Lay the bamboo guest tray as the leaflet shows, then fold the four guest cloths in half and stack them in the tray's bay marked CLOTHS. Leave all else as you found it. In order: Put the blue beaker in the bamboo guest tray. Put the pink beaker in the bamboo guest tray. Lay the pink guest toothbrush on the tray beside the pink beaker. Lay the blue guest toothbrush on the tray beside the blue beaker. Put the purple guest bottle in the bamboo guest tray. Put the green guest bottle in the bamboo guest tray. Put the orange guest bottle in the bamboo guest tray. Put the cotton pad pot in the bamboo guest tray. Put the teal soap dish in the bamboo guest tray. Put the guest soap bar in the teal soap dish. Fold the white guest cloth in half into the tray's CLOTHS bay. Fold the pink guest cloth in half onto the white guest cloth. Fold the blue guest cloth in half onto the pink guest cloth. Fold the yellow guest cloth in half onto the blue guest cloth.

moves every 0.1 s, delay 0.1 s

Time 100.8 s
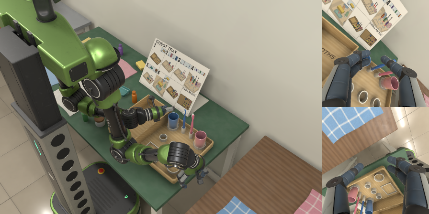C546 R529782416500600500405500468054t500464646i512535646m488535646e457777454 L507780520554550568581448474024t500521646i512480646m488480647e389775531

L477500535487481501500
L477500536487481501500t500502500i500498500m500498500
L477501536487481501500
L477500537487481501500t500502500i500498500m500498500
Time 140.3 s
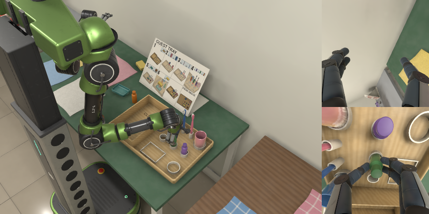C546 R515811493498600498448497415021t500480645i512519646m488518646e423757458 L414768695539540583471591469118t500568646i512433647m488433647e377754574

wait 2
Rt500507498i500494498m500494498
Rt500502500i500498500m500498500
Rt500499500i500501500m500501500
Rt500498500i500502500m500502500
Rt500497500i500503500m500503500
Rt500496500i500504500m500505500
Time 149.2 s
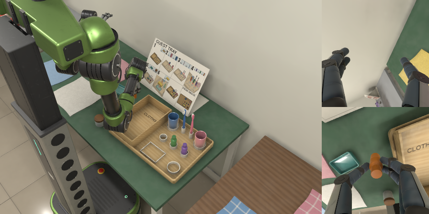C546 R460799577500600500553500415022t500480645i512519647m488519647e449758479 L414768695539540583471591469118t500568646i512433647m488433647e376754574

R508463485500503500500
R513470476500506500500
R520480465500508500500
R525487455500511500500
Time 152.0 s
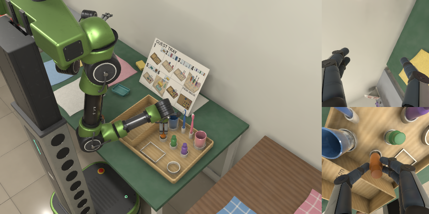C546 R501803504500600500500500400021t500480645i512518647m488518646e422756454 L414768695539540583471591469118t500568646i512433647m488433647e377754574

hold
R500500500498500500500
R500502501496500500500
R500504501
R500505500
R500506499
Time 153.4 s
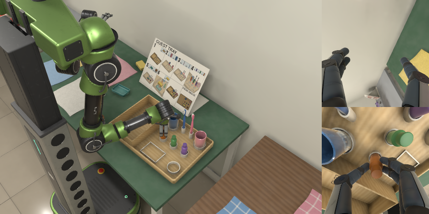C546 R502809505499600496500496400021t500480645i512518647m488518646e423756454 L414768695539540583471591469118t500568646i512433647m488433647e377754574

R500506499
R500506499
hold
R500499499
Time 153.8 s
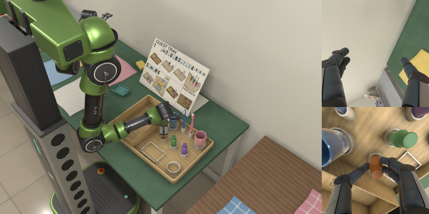C546 R502811505500600497500497400021t500480645i512518647m488518646e423756454 L414768695539540583471591469118t500568646i512433647m488433647e377754574

hold
hold
hold
hold
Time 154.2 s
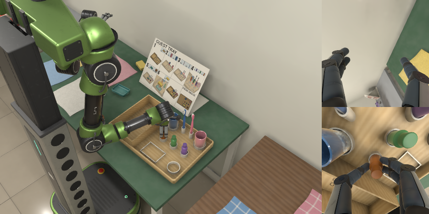C546 R502811505500600497500497400021t500480645i512518647m488518646e423756454 L414768695539540583471591469118t500568646i512433647m488433647e377754574

hold
R499500499t500506498i500494498m500495498
Rt500501500i500499500m500499500
Rt500499500i500501500m500501500
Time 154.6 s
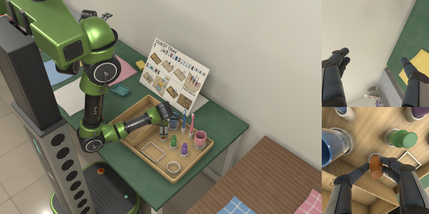C546 R502811505500600497500497400022t500480645i512518647m488519646e423756454 L414768695539540583471591469118t500568646i512433647m488433647e377754574

Rt500498500i500502500m500503500
Rt500497500i500503500m500504500
Rt500494500i500508500m500506500
Rt500493500i500509499m500506500
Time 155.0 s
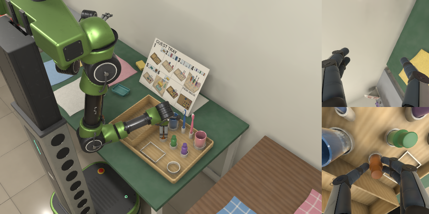C546 R502811505500600497500497400030t500476645i512523647m488523646e423756454 L414768695539540583471591469118t500568646i512433647m488433647e377754574

Rt500495500i500506499m500505500
hold
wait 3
R500497499
R500493499
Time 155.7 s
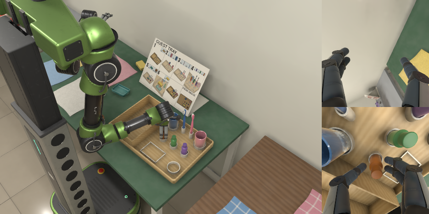C546 R502811505499600497500497400040t500471645i512528646m488528646e423756454 L414768695539540583471591469118t500568646i512433647m488433647e377754574

R500486499
R499479499
R498473500500499500500
R495470502500497500500t500498500i500502500m500502500
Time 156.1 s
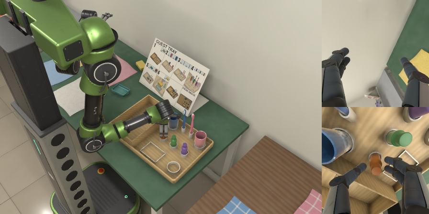C546 R502806505500600497500497400040t500471645i512528646m488528646e423756454 L414768695539540583471591469118t500568646i512433647m488433647e377754574

R489471507500494501500
R483476511500490501500t500496500i500504500m500504500
R475483517501486501500
R469489521501482500500t500496500i500504500m500504500
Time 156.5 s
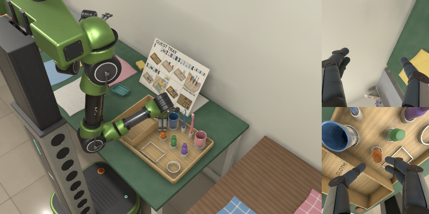C546 R498797508500600496507496400046t500468645i512531646m488531646e424756452 L414768695539540583471591469118t500568646i512433647m488433647e377754574

R465494524501480500500t500496500i500504500m500504500
R463496526502478500500t500496500i500504500m500504500
R462498527502478501500t500495500i500505500m500505500
R461498527502477501500m500504500
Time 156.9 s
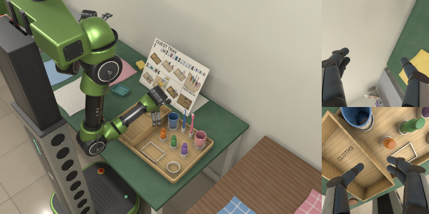C546 R487795516501600497529497404054t500464645i512535646m488535646e426756448 L414768695539540583471591469118t500568646i512433647m488433647e377754574

R461498527502477501500t500495500i500505500m500506500
R460499526502477501500m500504500
R458499523502477501500t500495500i500505500m500505500
R456500520501477501500
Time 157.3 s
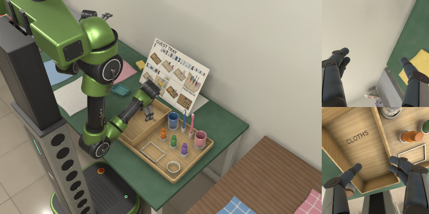C546 R474795525501600499553499415065t500459645i512540646m488540646e431756445 L414768695539540583471591469118t500568646i512433647m488433647e377754574

R453501515501477501500t500497500i500504500m500504500
R450502511501477501500t500497500i500503500m500503500
R448503508501478501500
R447503506500478501500t500497500i500502500m500502500
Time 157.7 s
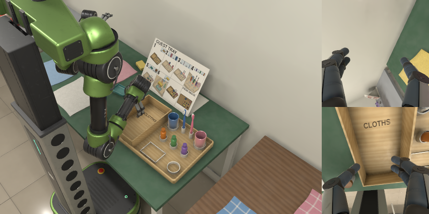C546 R459795531501600500573499432073t500455645i512544646m488544646e435756442 L414768695539540583471591469118t500568646i512433647m488433647e377754574

R446503505500477501500m500502500
R446503505500477501500t500498500i500502500m500503500
R446504505500477501500m500502500
R447504505500477501500t500498500i500503500m500502500
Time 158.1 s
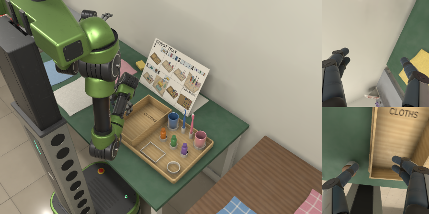C546 R442796533501600500588499453077t500452645i512546646m488547647e441757442 L414768695539540583471591469118t500568646i512433647m488433647e377754574

R447504505500478501500
R449505504500479501500m500502500
R454508503500481501500t500499500
R461511502500483502500
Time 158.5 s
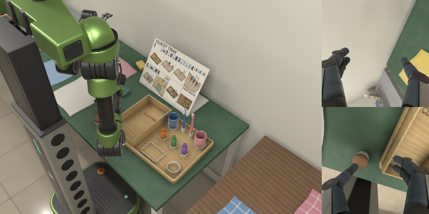C546 R425798535501600500597499476080t500451645i512548646m488548647e446758447 L414768695539540583471591469118t500568646i512433647m488433647e377754574

R471516500500487502500
R479519498500491501500
R487520497501494501500
R492518496
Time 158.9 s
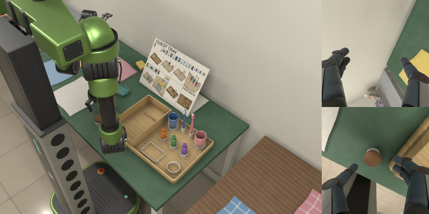C546 R415803536500600499599500490081t500450645i512548646m488549647e447758450 L414768695539540583471591469118t500568646i512433647m488433647e377754574

R495514497
R497510497500499500500
hold
hold
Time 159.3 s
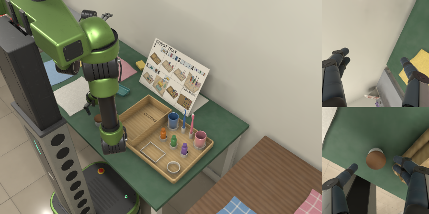C546 R414808535500600500600500492081t500450645i512548646m488549647e447758449 L414768695539540583471591469118t500568646i512433647m488433647e377754574

hold
R500500499
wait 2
R500502499
R500504498m500499500
R500508498
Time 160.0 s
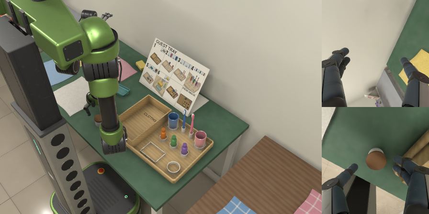C546 R414808535500600500600500492081t500450645i512548646m488549647e447758449 L414768695539540583471591469118t500568646i512433647m488433647e377754574

R500512497t500501500i500499500
R501516497t500505500i500496500m500497500
R501518497t500502500i500498500m500498500
R501519497t500504500i500496500m500497500
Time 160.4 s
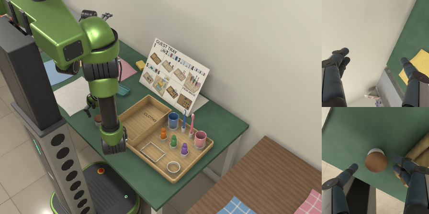C546 R414813535500600500600500492077t500453645i512547646m488547647e448758448 L414768695539540583471591469118t500568646i512433647m488433647e377754574

R500517497t500499500i500500501m500499500
R500513498t500499500
R500508499i500501500m500501500
R500505499
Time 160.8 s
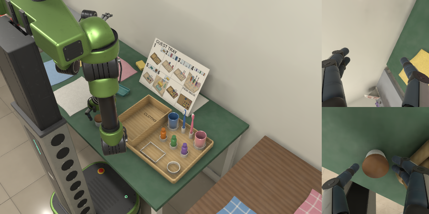C546 R414818534500600500600500492076t500453645i512546647m488546647e448758448 L414768695539540583471591469118t500568646i512433647m488433647e377754574

hold
hold
hold
Rt500504500i500496500m500496500
Rt500505500i500495500m500495500
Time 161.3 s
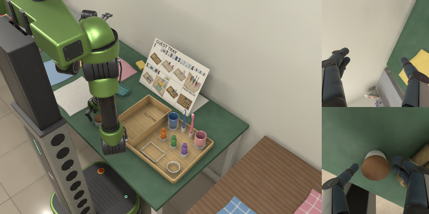C546 R414819534500600500600500492075t500453645i512545647m488546647e448758448 L414768695539540583471591469118t500568646i512433647m488433647e377754574

Rt500505500i500495500m500495500
Rt500505500i500495500m500495500
Rt500505500i500495500m500495500
Rt500505500i500495500m500495500
Rt500505500i500495500m500495500
